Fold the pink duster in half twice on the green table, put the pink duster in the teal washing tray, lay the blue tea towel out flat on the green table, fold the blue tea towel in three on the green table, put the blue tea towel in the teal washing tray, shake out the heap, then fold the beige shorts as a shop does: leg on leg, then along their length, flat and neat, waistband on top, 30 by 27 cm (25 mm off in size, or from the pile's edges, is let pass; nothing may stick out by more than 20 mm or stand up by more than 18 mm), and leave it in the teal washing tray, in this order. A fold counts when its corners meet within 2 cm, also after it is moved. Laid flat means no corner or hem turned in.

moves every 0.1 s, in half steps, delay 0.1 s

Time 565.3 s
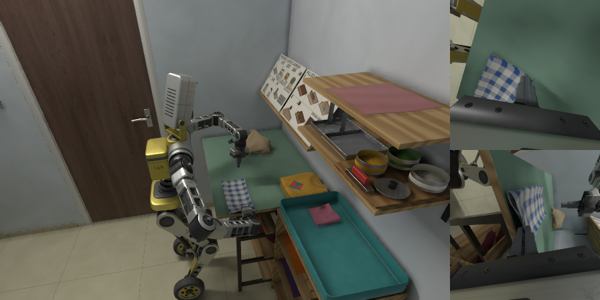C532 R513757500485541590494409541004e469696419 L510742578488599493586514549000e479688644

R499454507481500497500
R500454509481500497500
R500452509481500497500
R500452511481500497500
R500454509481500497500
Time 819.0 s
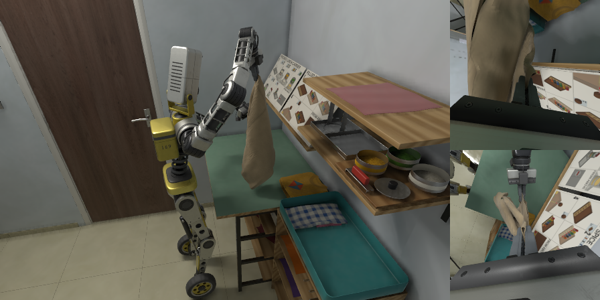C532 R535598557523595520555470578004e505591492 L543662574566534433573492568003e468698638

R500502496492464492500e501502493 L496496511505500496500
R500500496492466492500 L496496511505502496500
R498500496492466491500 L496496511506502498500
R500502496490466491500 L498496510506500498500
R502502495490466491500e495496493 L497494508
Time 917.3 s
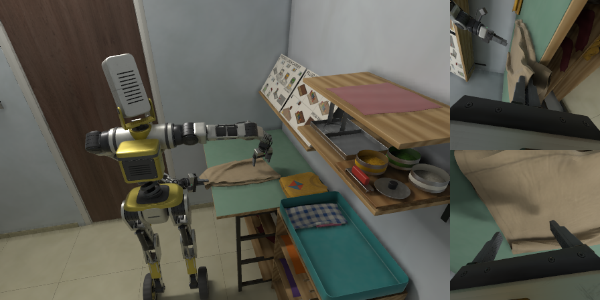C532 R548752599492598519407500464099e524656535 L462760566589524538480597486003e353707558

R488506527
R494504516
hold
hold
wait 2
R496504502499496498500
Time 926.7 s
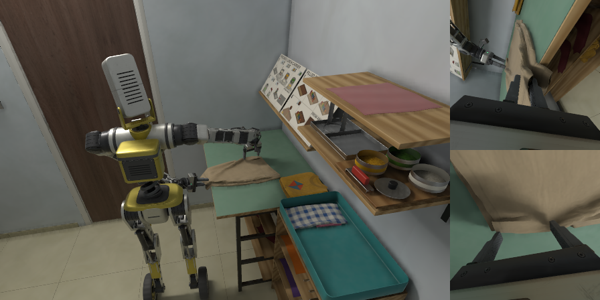C532 R535757626492598519408500461099e513675555 L461760566589526537480596481020e353707558

R510506483 L485500500481498502500
R507510486500504500500 L480500500478498501500
R502514495 L481500497477498501500
R499518503 L480500500475496502500
R497518508 L480498500473496503500
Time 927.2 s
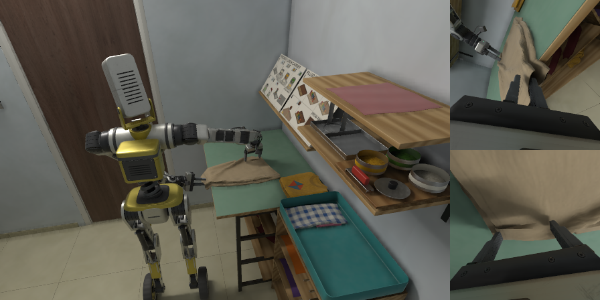C532 R537759623493598519407500464099e515673552 L457760566588534534479590462020e348706561

R496514511 L478498501472494501500
R497508508 L480498500474494500500
R498506505 L482500499477496501500
R499504503 L485500500482496503500
L489500500486496502500
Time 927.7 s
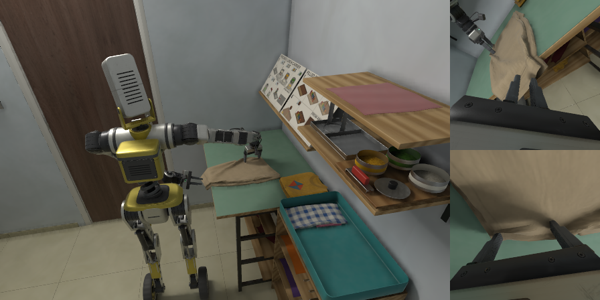C532 R536762625493598519407500464099e512676556 L451759566586543528480578441020e342703564

L496500500492498501500
L498500501
L500500500500500500500
hold
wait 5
R499498503 L497496503495496498500
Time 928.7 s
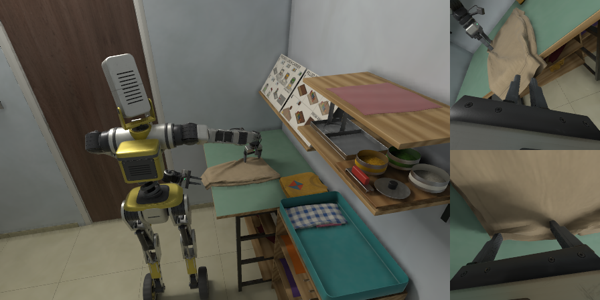C532 R536762625493598519407500464099e512676556 L450759566585545527480575437020e341701566

R499492503 L492490508488490497503
R498488501 L490486511483484496500
R499484498 L486482513481482495500
R499482498 L482482514478480494500
R499482498 L481482517478478494505
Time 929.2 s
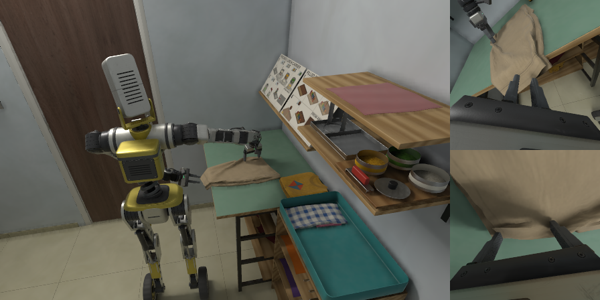C532 R536759625493598519407500464099e514675554 L448756568583546531490567427023e338701566

R499484498 L481482517478478494500
R499486498 L480482515475478493503
R499486498 L479484518477476492500
R496488495 L479484518479476492504
R489490490 L477484518482474488500
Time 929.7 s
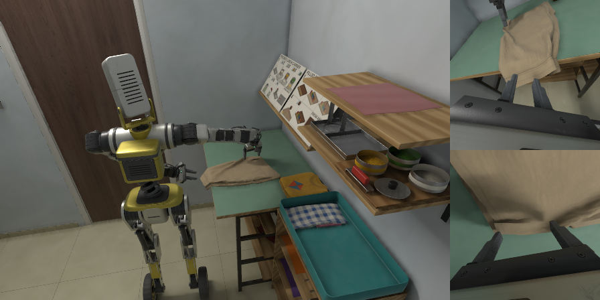C532 R536755624493598519407500464099e516672552 L443751573579549538510549414031e332701565

R483492481 L476484519483474486504
R476492475 L474486520485474485500
R469492470 L474484520485474485504
R464492463 L472486521485474485500
R462492462 L474486520485474487504
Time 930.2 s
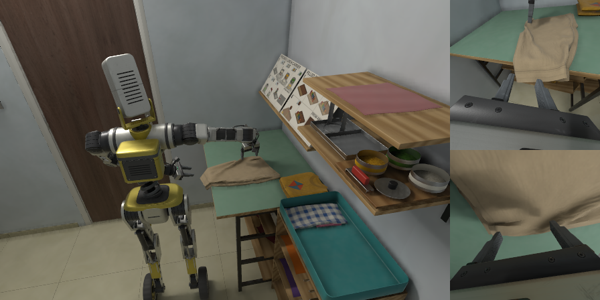C532 R530753619493598519407501464099e520666545 L436747578574547548537531413043e325705559

R458494464 L472488521485474487500
R459498466 L472486521485474485503
R461498471 L472486521485474485500
R465500476 L471486519485474485500
R468502481 L472486521485474487500
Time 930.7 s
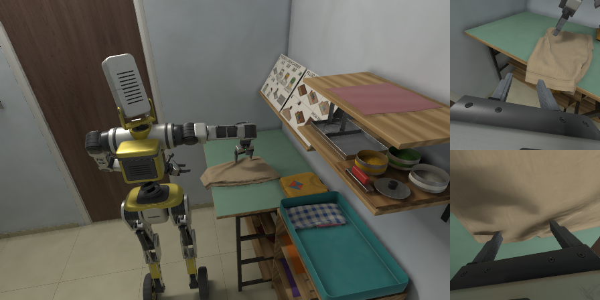C532 R519751609493598519407501464099e523658538 L428743584567545559561512422050e320709552

R467504484 L472484521485474487500
R466508482 L473484523485472485500
R466512482 L473484523485472485500
R468512486 L472484521485474485500
R468512488 L472484521485474485500
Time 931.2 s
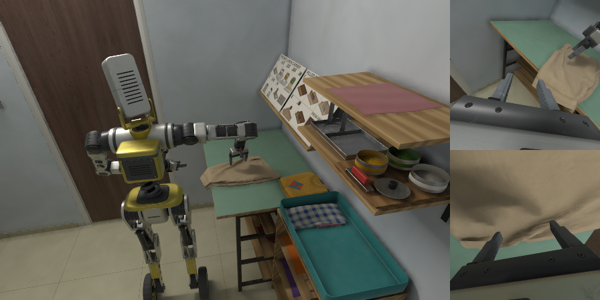C532 R510753604493598519407501464099e524657536 L420739589557546568579492439050e317712547

R471514489 L473488518484474487500
R476514491 L472490516485474487500e501512478
R482512493 L471494515487474484500
R486510497 L472496512488474483505
R490508502 L472496510491476480500
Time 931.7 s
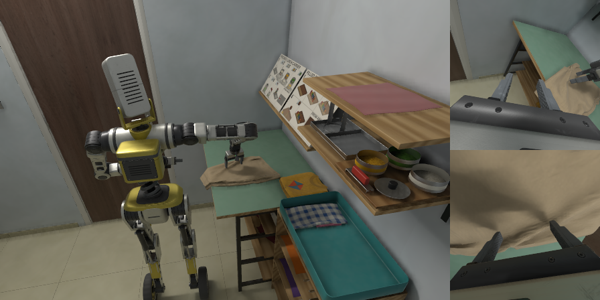C532 R503756602493598519407500464099e524658537 L413736594546549574589473463050e316714541

R492508506 L472498510495476478504
R491508510 L471498508497476477500
R491508515 L472498506497476477504
R493506518 L472498506497476477500
R493506518 L470498506496476476504
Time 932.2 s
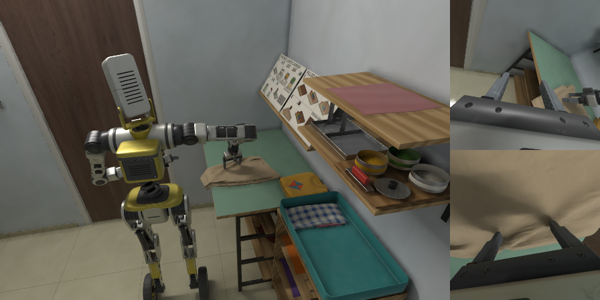C532 R500759604493598519407500464099e523661539 L405735597538545581587453486063e315717533

R495506518 L470498506494476476500
R495506518 L469498505495474478500
R494504516 L469500505497474477500
R496504515 L470500506497476477500
R495504513 L470500506495476478500
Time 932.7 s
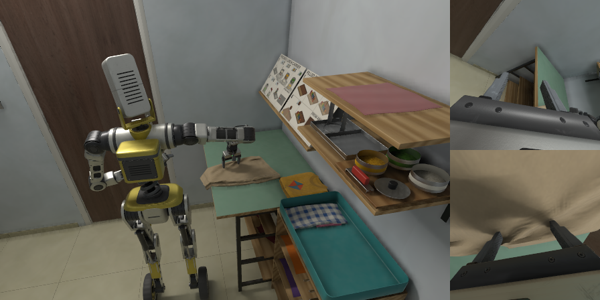C532 R499760608493598519407500464099e521665541 L396735598527541587575434508067e315719524

R495502513 L470498506495476478503
R495502513 L470498506497476477500
R494502511 L469500505497476477500
R496502511 L469500505497476477500
R498502510 L470498506497474477500
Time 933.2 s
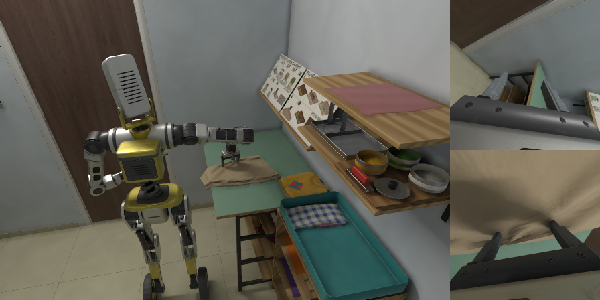C532 R497761612493598519407500464099e520668544 L388735600516540590555421526070e316720517

R497502508 L472500506494474476500
R496502506 L471500504494476476500
R498502505 L469500505497476477500
R500502504 L469500505497476477500
R499502503 L469500505495476478500
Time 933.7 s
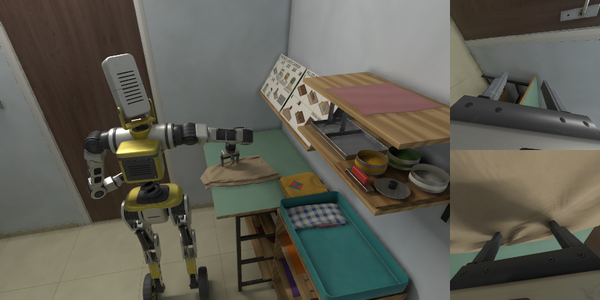C532 R497761614493598519407500464099e519669545 L380734601504542591529413539070e319721511

R499502503 L471500504495476478500
R499502503 L474500505496478480500
R499502503 L477502503497480482500
L484500503498486486500e501500502
L487500501498490490500e493498509
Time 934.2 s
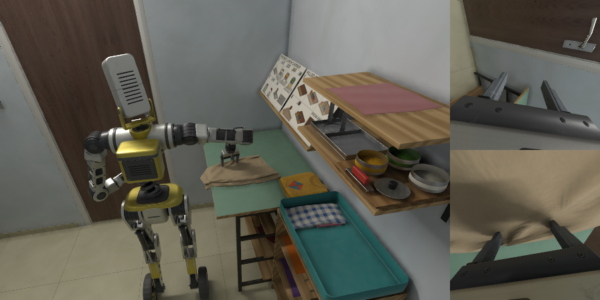C532 R496762614493598519407500464099e519670545 L372734602493546589502411546070e322722507

L492500501e494500507
Re500494504 Le499500503
hold
hold
hold
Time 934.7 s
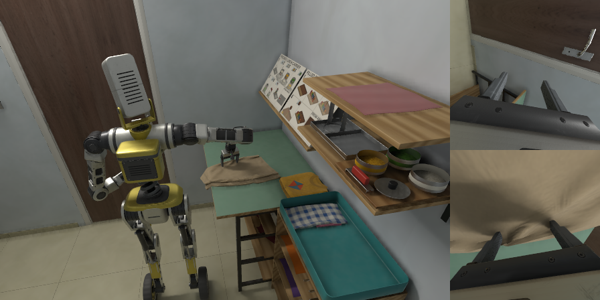C532 R496762614493598519407500464099e519669546 L371734603492547588496412547070e321722509

hold
R500484500
R500466500500500500497
R500446500
R501434497
